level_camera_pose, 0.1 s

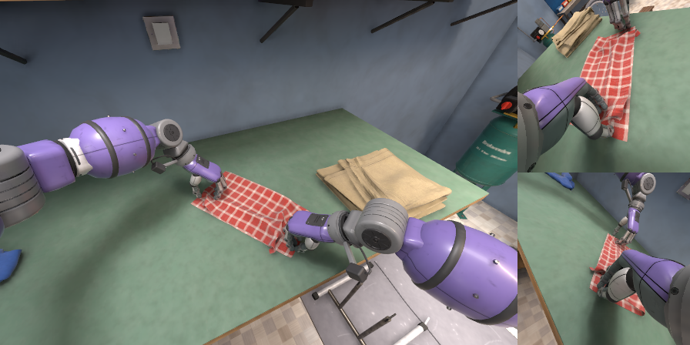R 91 473 255, -9 99 6, -81 -11 57, 0, tips 15 42 124, 21 53 125, 4 54 125, -13 49 122. L -158 476 428, -15 99 -1, -98 -15 -9, 35, tips 15 -22 124, 21 -72 125, 4 -71 125, -13 -72 121. Base. Head 8 42. Camera 495, 0 67 75, 100 0 0
R523618314491599506419489557000t500500500i500500500m500500500r500500500 L460619357485599499402485491035t500500500i500500500m500500500r500500500 B500500500 E500500

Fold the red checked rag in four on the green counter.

R523618314491599506418489557000t500501499i499498499m500499500r500502500 L460620357484599499402484490034i500501500
